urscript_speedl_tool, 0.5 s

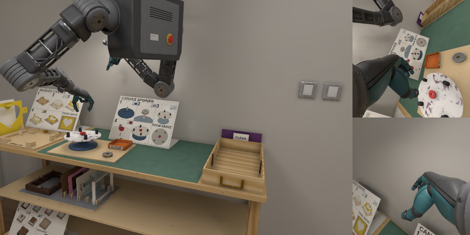R -421 73 1644, -46 85 25, 6 -25 97, 48, tips 15 3 124, 15 90 125, 6 44 74, -10 40 66. L -496 296 1347, -7 95 31, -88 8 -46, 45, tips 15 -17 124, 24 -77 125, 6 -77 125, -10 -40 66. Base. Camera 533, 1 23 97, 100 -5 0

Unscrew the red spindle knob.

speedl(in_tool([-0.046, -0.025, 0.086, 0.00, 0.00, 0.00]), a=5) # right
rq_move(127) # right
set_thumb([0.000, 0.000, 0.000]) # right
set_index([0.000, 0.000, 0.000]) # right
set_middle([0.000, 0.000, 0.000]) # right
set_ring([0.000, 0.000, 0.000]) # right
speedl(in_tool([0.030, 0.008, 0.094, 0.00, 0.00, 0.00]), a=5) # left
rq_move(135) # left
set_thumb([0.000, 0.000, 0.000]) # left
set_index([0.000, 0.000, 0.000]) # left
set_middle([0.000, 0.000, 0.000]) # left
set_ring([0.000, 0.000, 0.000]) # left
set_base([0.000, 0.000, 0.000])
